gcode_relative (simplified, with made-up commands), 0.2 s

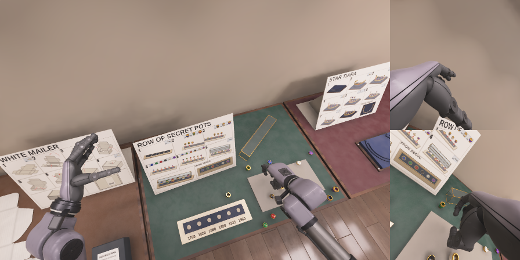R 321 -387 100, 0 -5 -100, 100 -2 0, 14, tips 15 26 108, 23 67 110, 5 44 74, -11 40 66, -27 38 59. L 482 169 407, 43 -90 -13, -88 -38 -28, 96, tips 15 12 123, 26 -105 124, 5 -106 125, -16 -106 122, -40 -102 103. Base. Head -17 60. Camera 224 -20 877, 48 -15 -87, -30 -96 0

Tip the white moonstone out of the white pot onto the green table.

T1 G91 G1 X-4.4 Y-28.0 Z-6.6 A-8.1 B-0.8 C-2.8 S18.8
T1 M100 (thumb) 0.0 -1.0 0.0
T1 M100 (index) 0.0 1.0 0.0
